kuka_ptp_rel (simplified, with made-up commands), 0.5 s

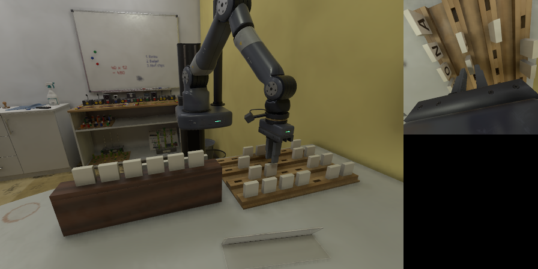R joints -20 56 79 0 45 -75, 529 175 88, 0 0 -100, -100 -9 0, 21. Torso joints 534. Base. Camera 1018 -149 359, -93 17 -32, 19 98 -3

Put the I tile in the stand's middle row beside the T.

PTP_REL {A1 0.14, A2 1.78, A3 -0.24, A4 0.00, A5 -1.54, A6 -0.14}
